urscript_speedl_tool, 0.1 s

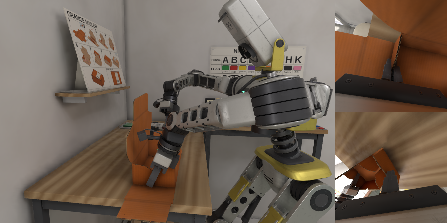R 4 252 910, -5 91 -42, 41 40 82, 0. L -49 330 595, -40 91 8, 13 -3 99, 3. Base. Camera 349, 0 18 98, 100 -1 0

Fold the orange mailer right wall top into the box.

speedl(in_tool([-0.032, -0.155, -0.006, -0.20, -0.01, -0.58]), a=5) # right
rq_move(255) # right
speedl(in_tool([0.000, 0.000, 0.000, 0.00, 0.00, 0.00]), a=5) # left
rq_move(255) # left
set_base([0.000, 0.000, 0.00])
